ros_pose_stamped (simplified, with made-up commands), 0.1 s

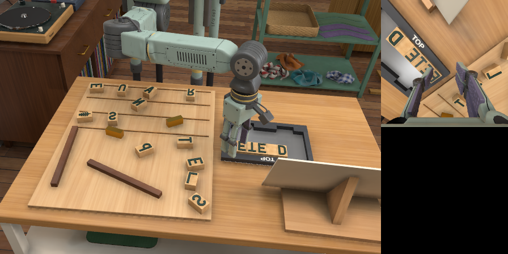R 643 421 81, 0 0 -100, 90 -45 0, 51. Base. Camera 1369 521 728, -73 -23 -64, -33 94 3
pose: {position: {x: 0.6434, y: 0.4215, z: 0.0810}, orientation: {x: -0.850, y: -0.527, z: 0.000, w: 0.002}}
gripper: {position: 0.0510}
base: {forward: 0.0000, left: 0.0000, turn_left: 0.000}

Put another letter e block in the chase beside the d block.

pose: {position: {x: 0.6735, y: 0.3725, z: 0.0851}, orientation: {x: -0.912, y: -0.410, z: 0.004, w: 0.000}}
base: {forward: -0.0002, left: -0.0001, turn_left: 0.000}
